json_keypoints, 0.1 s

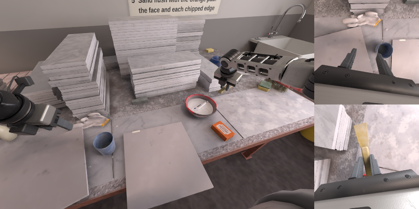R 551 -528 930, 19 -42 -89, -91 -42 0, 19. L 426 227 1000, 33 -9 -94, -26 -97 0, 55. Base. Head -15 44. Camera 120 -21 1321, 70 -19 -69, -26 -97 0
{"right": {"points": [528.3, -477.6, 1036.6, 568.8, -520.1, 930.2, 533.8, -536.4, 930.4]}, "left": {"points": [386.5, 237.8, 1113.0, 416.6, 191.1, 1000.2, 436.0, 263.9, 1000.4]}, "base": [0.0, 0.0, 0.000], "head": [-0.262, 0.764]}

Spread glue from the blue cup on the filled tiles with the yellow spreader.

{"right": {"points": [540.0, -492.9, 979.8, 568.5, -543.1, 874.2, 549.7, -549.9, 874.2]}, "left": {"points": [386.5, 237.7, 1113.2, 416.7, 191.0, 1000.4, 436.0, 263.8, 1000.5]}, "base": [-0.3, 0.0, 0.000]}
